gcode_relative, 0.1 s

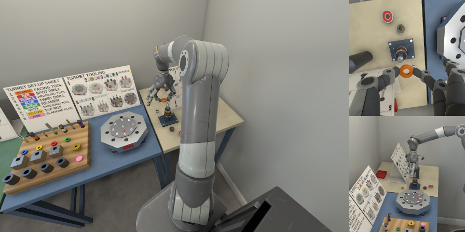R 586 -250 1026, 2 3 -100, 43 90 4, 31, tips 0 -29 175, 30 99 175, 0 25 178, -30 96 175. Base. Head -37 46. Camera 3 108 1584, 55 -42 -72, -61 -80 0

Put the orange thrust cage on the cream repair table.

G91 G1 X15.9 Y2.4 Z-17.6 A0.1 B0.1 C-2.8 S16.3
M100 (index) 0.0 -2.0 0.6
M100 (ring) 0.0 -1.1 0.6
